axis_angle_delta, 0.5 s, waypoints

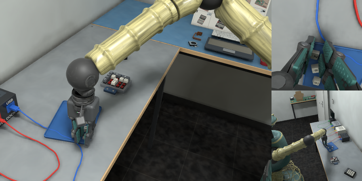R 720 123 31, 0 0 -100, 96 26 0, 20. Camera 339 600 670, 34 -73 -60, -87 -48 10

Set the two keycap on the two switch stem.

position: 0.0 0.0 0.0; gripper: 0.7
